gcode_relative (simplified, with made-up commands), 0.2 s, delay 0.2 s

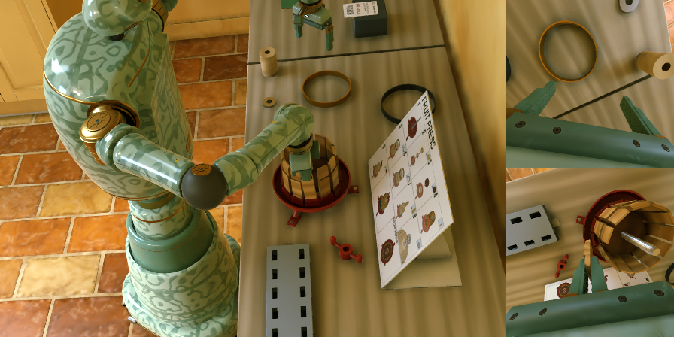R 484 -174 204, 5 11 -99, -3 99 10, 7. L 496 421 152, 0 0 -100, -79 62 0, 110. Base. Camera 602 -1290 1489, -15 66 -74, 99 7 -13

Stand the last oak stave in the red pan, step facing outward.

T1 G91 G1 X-0.4 Y6.7 Z-6.8 A0.0 B0.0 C0.0 S0.1
